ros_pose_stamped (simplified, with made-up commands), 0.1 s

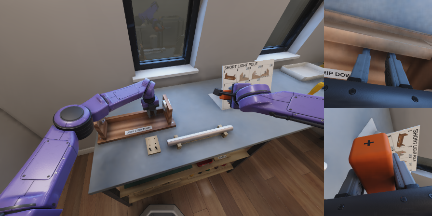R 559 -323 266, 79 -26 -55, 57 0 82, 46. L 633 63 51, 2 -6 -100, 32 -95 7, 29. Base. Head 0 45. Camera 132 0 605, 71 0 -71, 0 -100 0
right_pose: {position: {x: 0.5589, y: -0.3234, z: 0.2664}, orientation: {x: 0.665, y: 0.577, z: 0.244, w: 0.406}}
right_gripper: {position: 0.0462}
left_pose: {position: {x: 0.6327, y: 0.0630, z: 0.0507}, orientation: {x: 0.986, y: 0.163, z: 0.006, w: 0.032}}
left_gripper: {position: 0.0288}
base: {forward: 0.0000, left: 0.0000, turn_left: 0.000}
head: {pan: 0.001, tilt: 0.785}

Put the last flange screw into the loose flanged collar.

right_pose: {position: {x: 0.5583, y: -0.3231, z: 0.2674}, orientation: {x: 0.665, y: 0.577, z: 0.244, w: 0.407}}
right_gripper: {position: 0.0362}
left_pose: {position: {x: 0.6339, y: 0.0635, z: 0.0365}, orientation: {x: 0.986, y: 0.163, z: 0.007, w: 0.033}}
